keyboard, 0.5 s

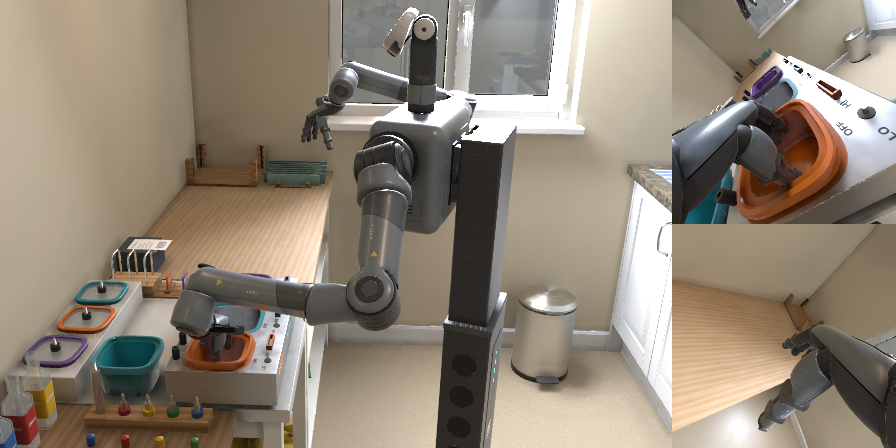R -53 568 2162, -1 100 0, -63 -1 78, 96, tips 17 -13 122, 29 106 123, 6 107 125, -18 107 121. L -248 832 1336, 0 99 16, -5 16 -99, 56, tips 18 -9 125, 27 -87 125, 6 -76 125, -13 -40 67. Base. Camera 1767, 0 36 93, 100 -1 0

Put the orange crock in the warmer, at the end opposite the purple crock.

L> w3 x23 thumb 1 -28 -3 index -1 15 -1 middle 0 11 -3 ring 0 0 -2
